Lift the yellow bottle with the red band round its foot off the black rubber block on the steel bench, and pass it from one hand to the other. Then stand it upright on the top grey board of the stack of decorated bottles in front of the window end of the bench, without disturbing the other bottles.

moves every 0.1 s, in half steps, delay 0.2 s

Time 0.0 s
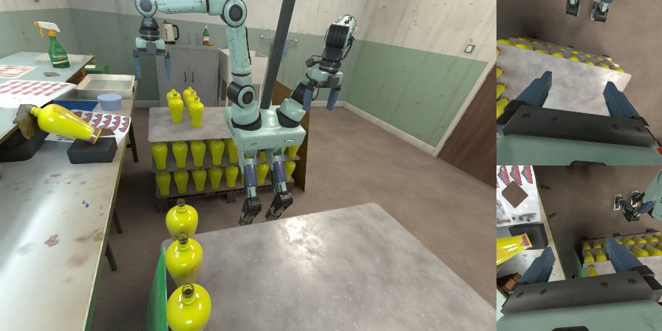C532 R412559491500600500593500537094e484496514 L568563458500600500593500537094e595502527

hold
R496500497500504500500
R489502492498508502500
R474506482496518501500
R457510472494530503500
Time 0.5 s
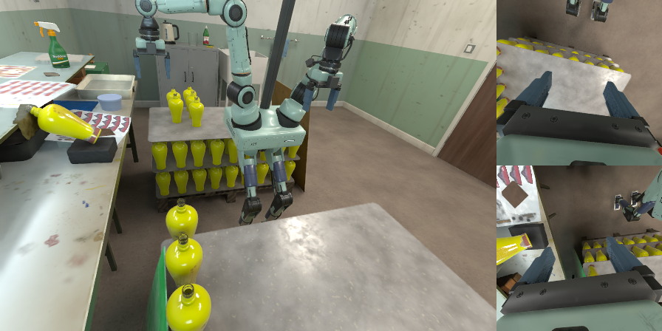C532 R412558490500600500593500536094e483496514 L568563458500600500593500537094e595502527

R442512462491542505500
R435514457489548505500
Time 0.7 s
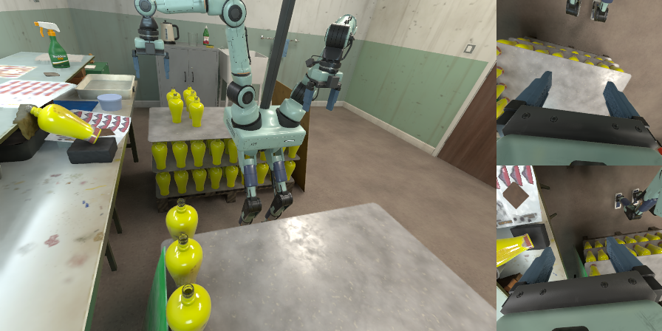C532 R410559489499600499595501532094e481497512 L568563458500600500593500537094e595502527

R431516455487552506500
R429518454487552506500
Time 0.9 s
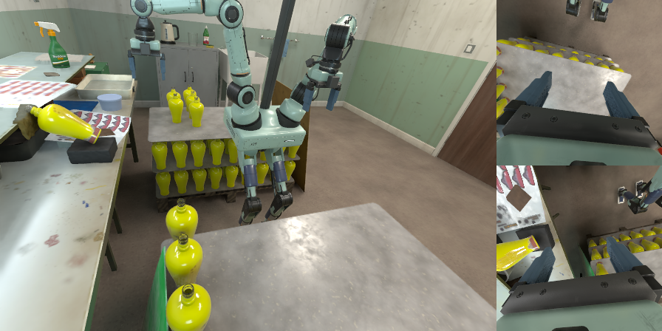C532 R406560486498600497598503522094e478498510 L568563458500600500593500537094e595502527

R427520454487552506500
R427520454487552506500
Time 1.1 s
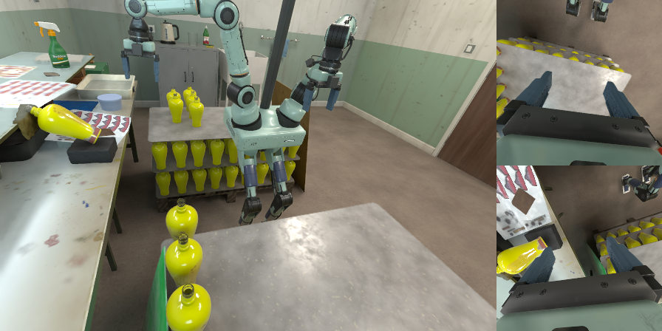C532 R401561483496600494600504508094e474500507 L568563458500600500593500537094e595502527

R427522454487554506500
R429522454487554506500
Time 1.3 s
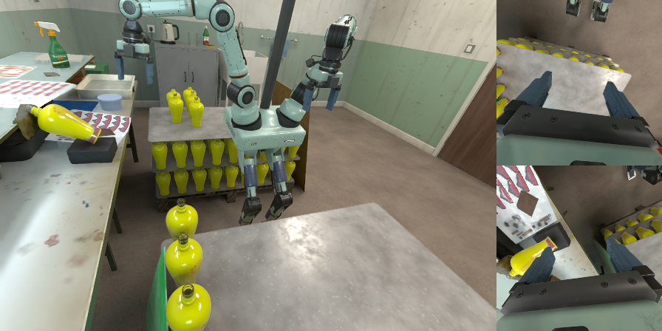C532 R395562479494599492600506494094e470502505 L568563458500600500593500537094e595502527

R429524456487554506500
R429526456487552506500
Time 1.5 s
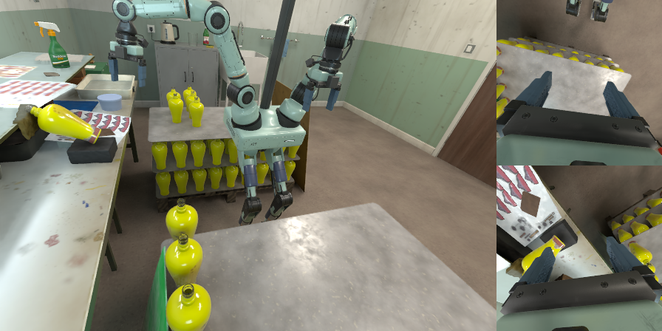C532 R390564476491599489598507480094e466504502 L568563458500600500593500537094e595502527

R431530457487552506500
R431532459487552506500
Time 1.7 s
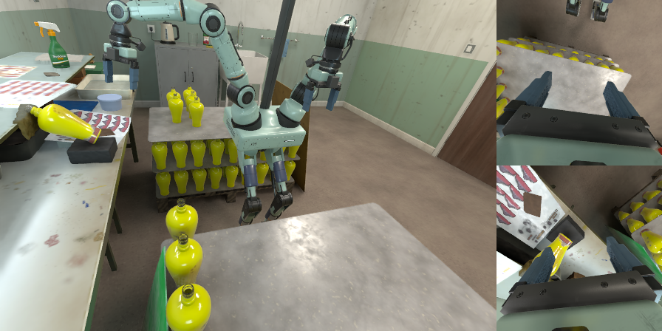C532 R384566473487598488594508466094e463507500 L568563458500600500593500537094e595502527

R433534459487554506500
R433538461487554506500
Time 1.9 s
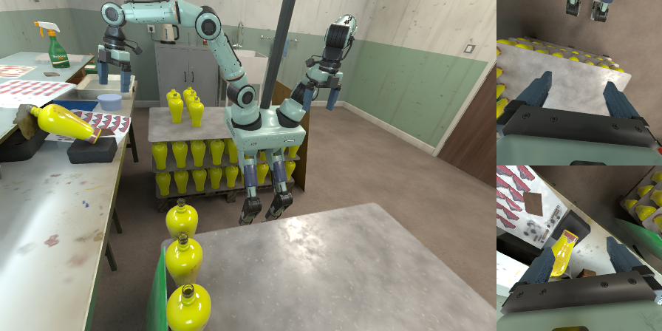C532 R379568469484598487588508453094e459510498 L568563458500600500593500537094e595502527

R434542463487554506500
R434546463487552506500
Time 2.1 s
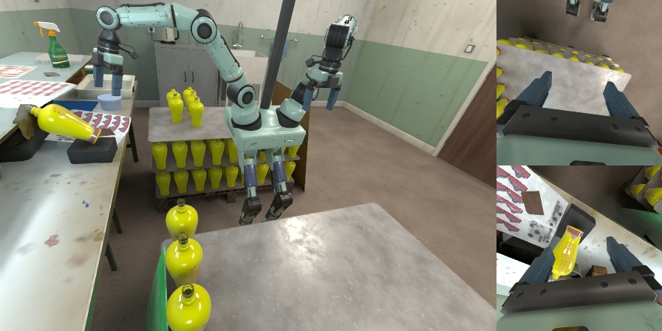C532 R374571466481597486580507441094e456513496 L568563458500600500593500537094e595502527

R438548466487552506500
R441554470487552506500
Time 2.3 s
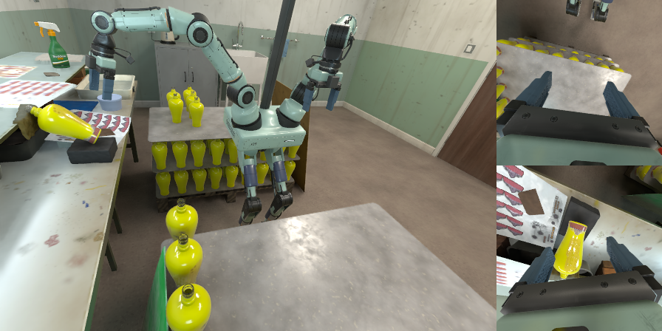C532 R369574464477596486571506430094e453516493 L568563458500600500593500537094e595502527

R449556475487550504500
R456556480489546505500
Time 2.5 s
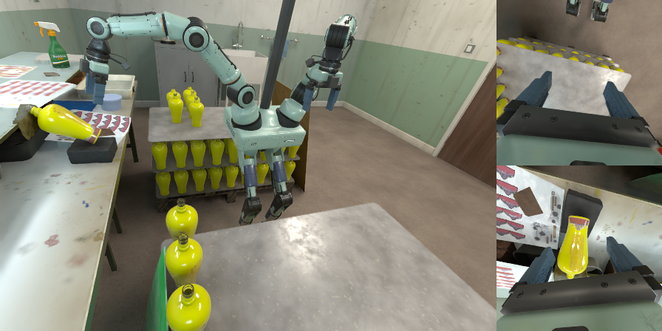C532 R364578461474596486561505421094e450520491 L568563458500600500593500537094e595502527

R468548486491538505500
R477538491494528503500
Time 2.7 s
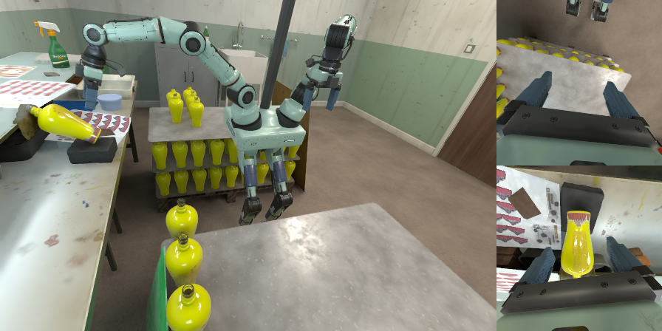C532 R360582459471595486549503413094e448523489 L568563458500600500593500537094e595502527

R487524494496518503500
hold
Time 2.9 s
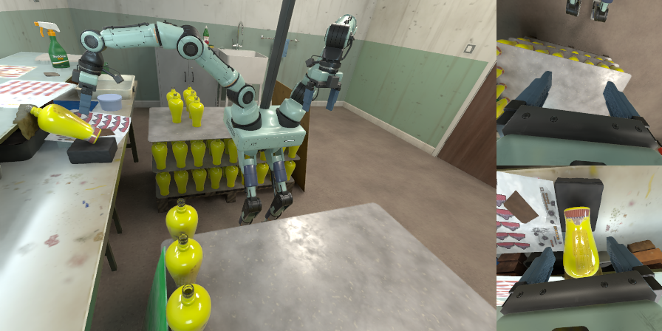C532 R358586458469594488540501408094e447525488 L568563458500600500593500537094e595502527

hold
hold
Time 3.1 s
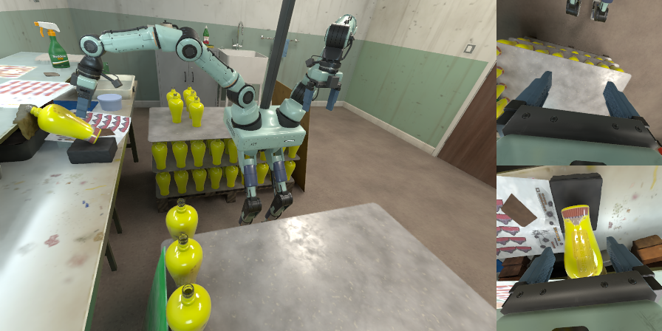C532 R357588457467594488535500406094e447526487 L568563458500600500593500537094e595502527

hold
R496512499
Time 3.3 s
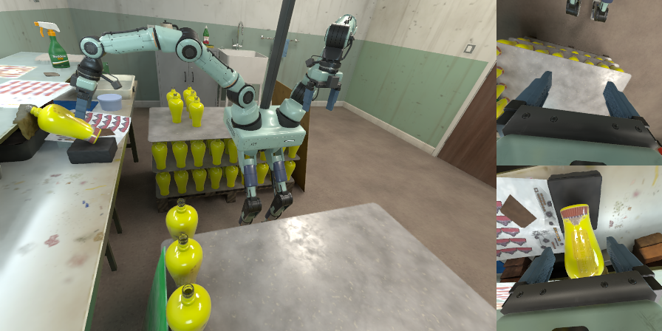C532 R356588457467594488534500406094e447526487 L568563458500600500593500537094e595502527

R490526497
R483548494
R477562491
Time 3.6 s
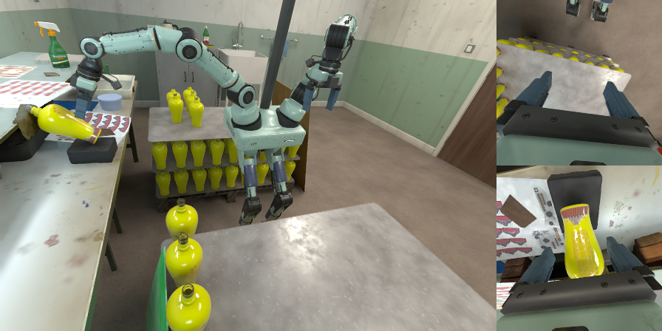C532 R356588457467594488534500406094e446527487 L568563458500600500593500537094e595502527

R471572490
R467572488
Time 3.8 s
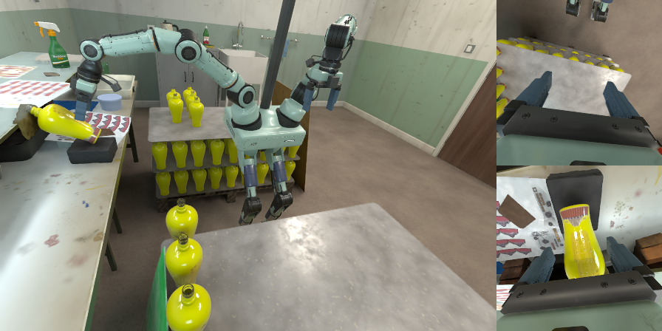C532 R355592457467594488534500406094e445529486 L568563458500600500593500537094e595502527

R467564488
R469552488
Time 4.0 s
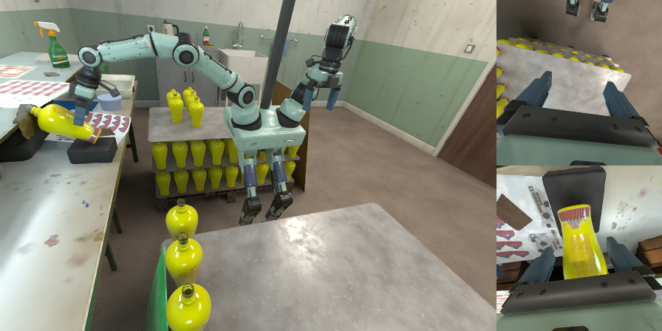C532 R353597456467594488534500406094e442533485 L568563458500600500593500537094e595502527

R473536492
R481522493
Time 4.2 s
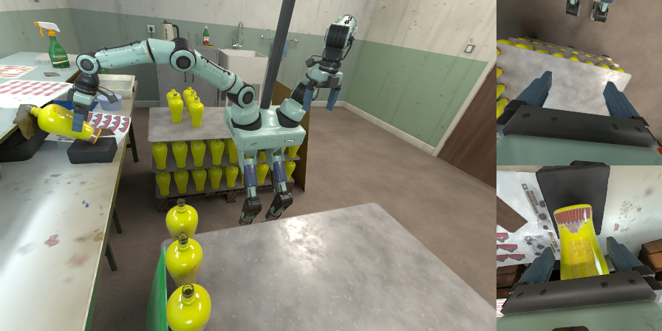C532 R350602455467594488535500406094e439538485 L568563458500600500593500537094e595502527

hold
R494504497
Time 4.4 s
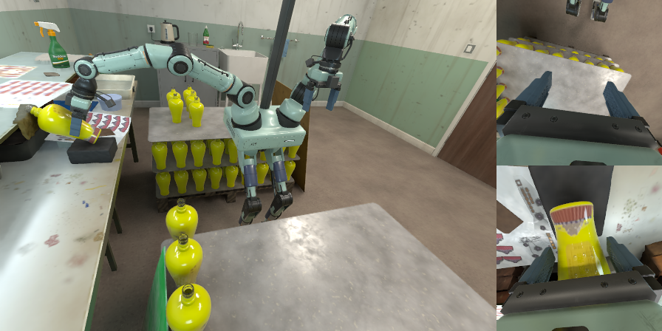C532 R348605454467594488534500406094e438541485 L568563458500600500593500537094e595502527

hold
R498500500500500500460
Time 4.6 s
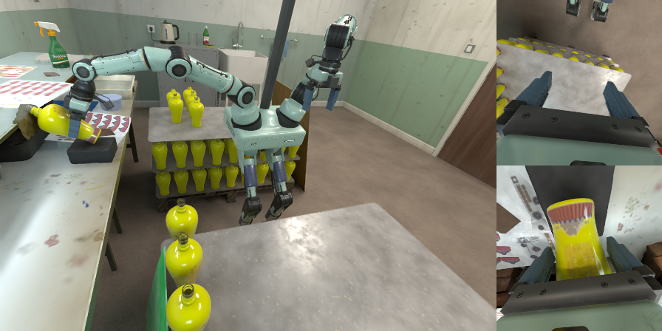C532 R347606454467594488534500406094e437542485 L568563458500600500593500537094e595502527

R498500500500500500460
R500500500500500500460
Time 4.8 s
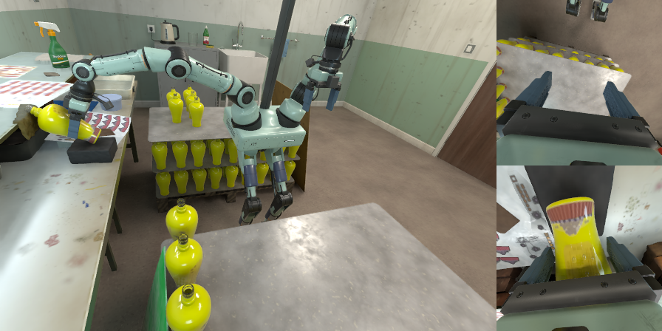C532 R347606454467594488534500406092e437542485 L568563458500600500593500537094e595502527

R498500500500500500490
R500500500500500500490
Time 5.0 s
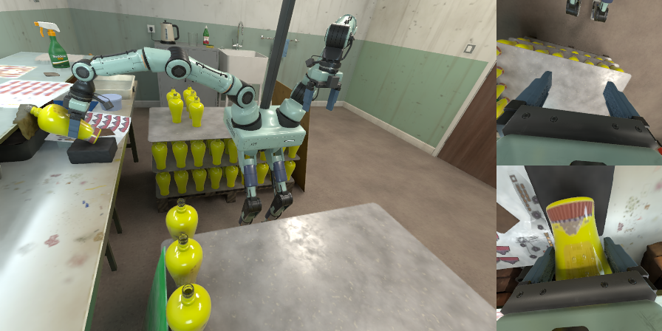C532 R347606454467594488535500406085e437542485 L568563458500600500593500537094e595502527

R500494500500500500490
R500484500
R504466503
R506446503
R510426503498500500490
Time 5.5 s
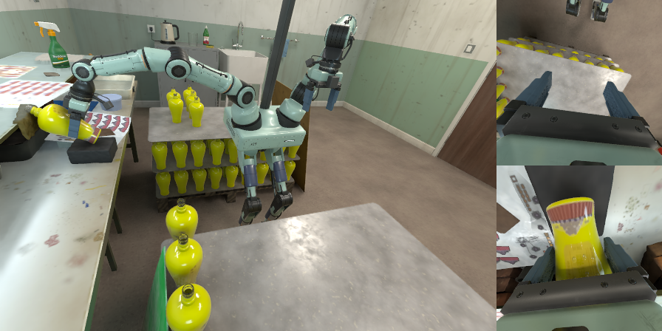C532 R347606454467594488534500406083e437542485 L568563458500600500593500537094e595502527

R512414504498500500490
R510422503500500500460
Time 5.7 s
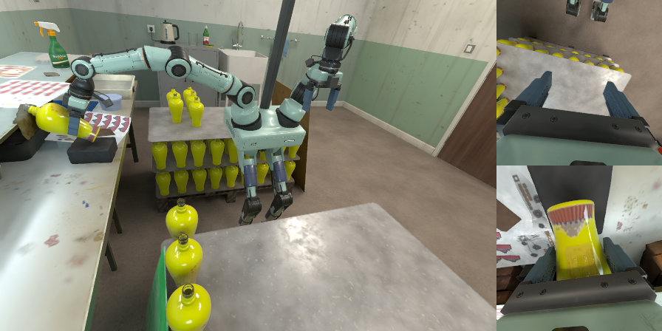C532 R347602454467594488535500406084e438540486 L568563458500600500593500537094e595502527

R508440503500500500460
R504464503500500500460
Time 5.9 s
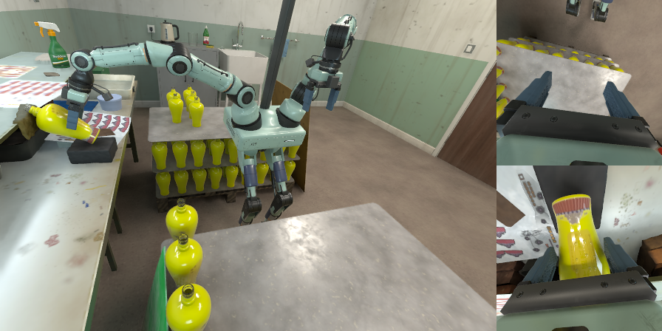C532 R348595455467594488535500406084e439537487 L568563458500600500593500537094e595502527

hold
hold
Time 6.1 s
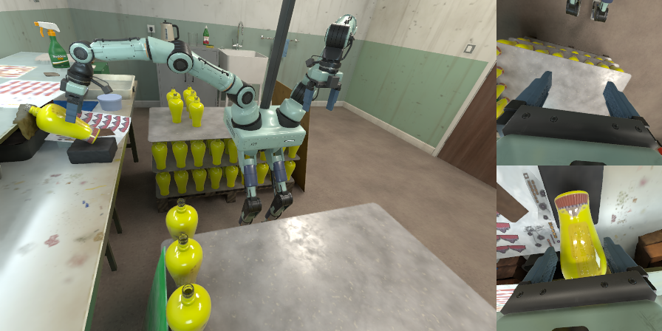C532 R349590455467594488535500406084e439536487 L568563458500600500593500537094e595502527

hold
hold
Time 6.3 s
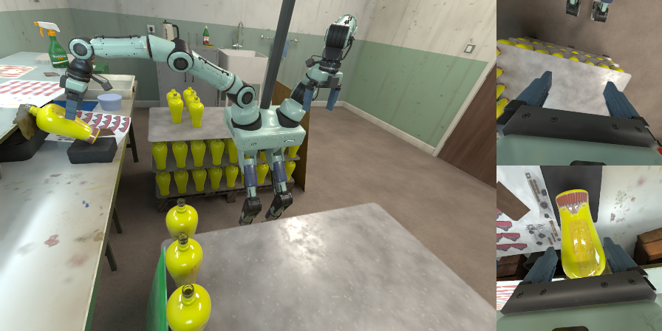C532 R349589455467594488535500406084e439536487 L568563458500600500593500537094e595502527

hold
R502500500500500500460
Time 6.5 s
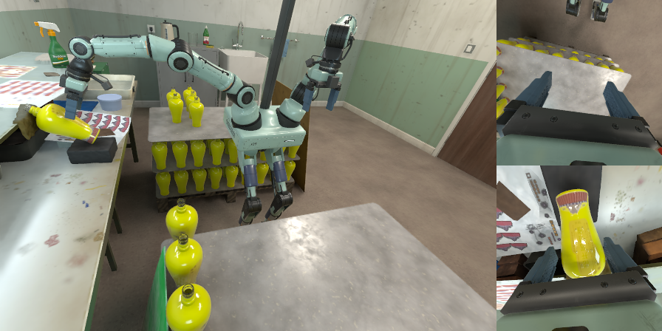C532 R349589455467594488535500406076e439536487 L568563458500600500593500537094e595502527

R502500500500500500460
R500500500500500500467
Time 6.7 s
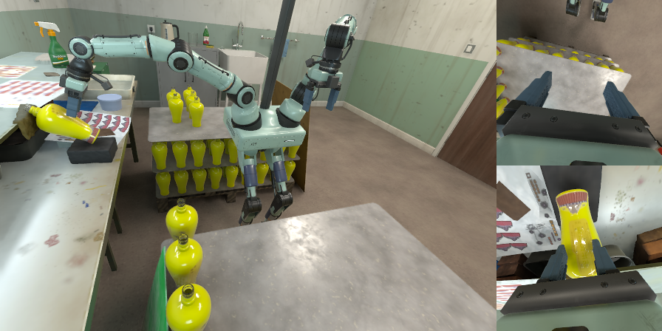C532 R349589455467594487535500406044e439536487 L568563458500600500593500537094e595502527

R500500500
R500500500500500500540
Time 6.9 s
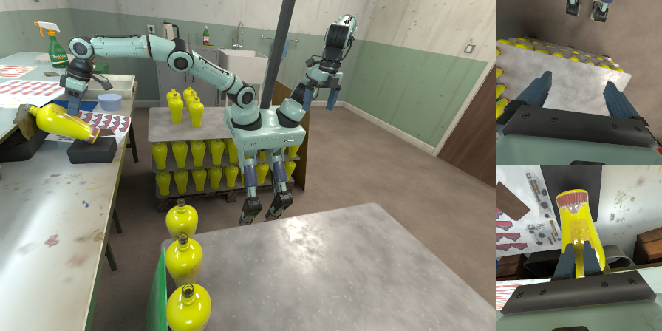C532 R349589455467594487535500406000e439535487 L568563458500600500593500537094e595502527

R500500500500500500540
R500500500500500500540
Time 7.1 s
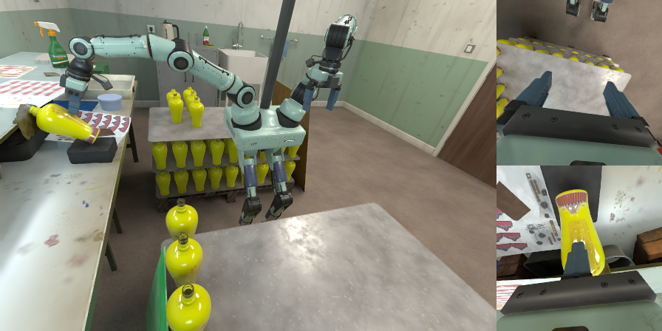C532 R349589455467594487535500406000e439536487 L568563458500600500593500537094e595502527

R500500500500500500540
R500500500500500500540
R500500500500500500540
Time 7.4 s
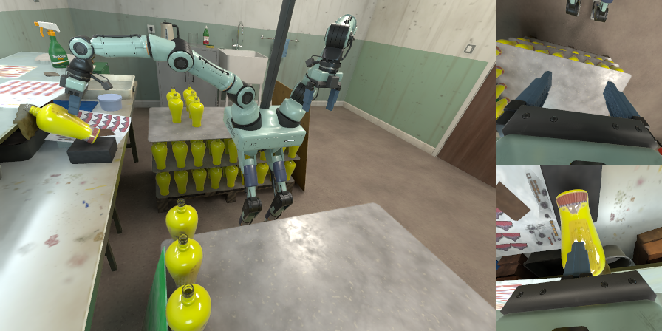C532 R349589455467594487535500406000e439536487 L568563458500600500593500537094e595502527

R500500500500500500540
R500500500500500500540
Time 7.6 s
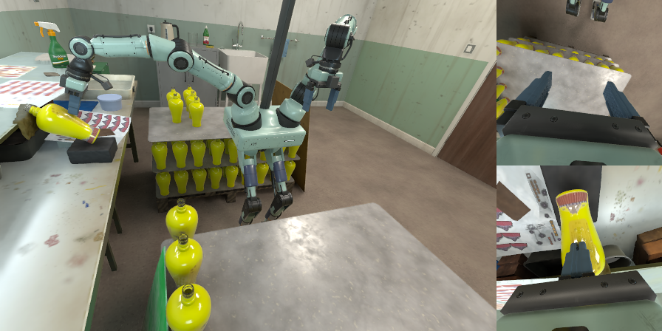C532 R349589455467594487535500406033e439536487 L568563458500600500593500537094e595502527

R500500500500500500536
hold
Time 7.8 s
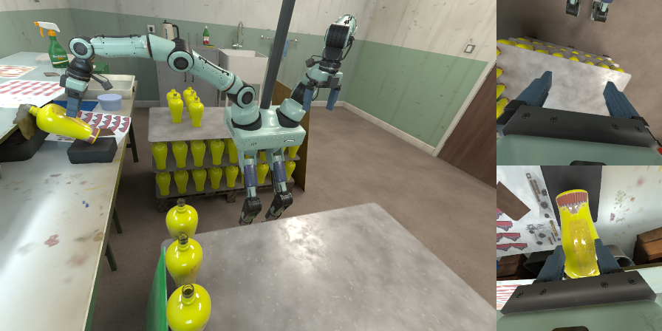C532 R349589455467594487535500406072e439536487 L568563458500600500593500537094e595502527

R500504500
R500518500
